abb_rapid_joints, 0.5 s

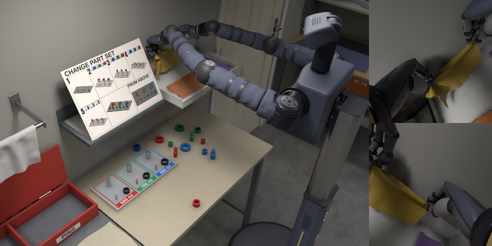R joints 82 16 -64 60 33 -53 42, 813 -94 512, 45 5 -89, 89 9 45, 0, tips 16 40 124, 21 51 126, 4 47 125, -12 47 122, -27 49 110. L joints 100 11 -97 39 88 -47 16, 807 85 520, 20 -6 -98, -94 28 -21, 0, tips 15 -45 122, 22 -56 126, 5 -54 125, -13 -48 122, -27 -50 109. Torso joints 900. Base. Camera -315 1376 1431, 46 -64 -62, -79 -61 4
T_ROB_R: MoveAbsJ [81.6,16.4,-64.4,59.8,32.6,-52.8,41.7], vmax, fine, tool0;
T_ROB_R: g_MoveTo 0.0;
T_ROB_R: Set_thumb [15.6,39.7,124.2];
T_ROB_R: Set_index [21.4,50.9,125.8];
T_ROB_R: Set_middle [4.2,47.0,125.3];
T_ROB_R: Set_ring [-12.4,46.8,122.0];
T_ROB_R: Set_little [-27.1,49.2,109.5];
T_ROB_L: MoveAbsJ [100.4,10.6,-96.6,38.6,88.3,-47.2,15.5], vmax, fine, tool0;
T_ROB_L: g_MoveTo 0.0;
T_ROB_L: Set_thumb [14.8,-44.9,122.2];
T_ROB_L: Set_index [21.9,-55.8,125.9];
T_ROB_L: Set_middle [4.8,-53.9,125.0];
T_ROB_L: Set_ring [-12.8,-48.2,121.7];
T_ROB_L: Set_little [-27.4,-50.1,109.1];
Set_torso [900.0];
Set_base [0.0,0.0,0.0];

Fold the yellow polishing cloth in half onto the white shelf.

T_ROB_R: MoveAbsJ [81.5,16.5,-64.4,59.9,32.5,-52.8,41.8], vmax, fine, tool0;
T_ROB_R: g_MoveTo 0.4;
T_ROB_R: Set_thumb [20.8,78.5,101.5];
T_ROB_R: Set_index [17.9,25.8,113.2];
T_ROB_R: Set_middle [4.9,35.0,118.1];
T_ROB_R: Set_little [-27.0,49.2,109.5];
T_ROB_L: MoveAbsJ [100.5,10.6,-96.7,38.7,88.3,-47.1,15.6], vmax, fine, tool0;
T_ROB_L: Set_thumb [20.3,-76.9,103.2];
T_ROB_L: Set_index [19.0,-33.1,115.4];
T_ROB_L: Set_middle [5.0,-42.7,119.3];
T_ROB_L: Set_ring [-12.8,-49.0,121.7];
T_ROB_L: Set_little [-27.0,-50.8,109.1];
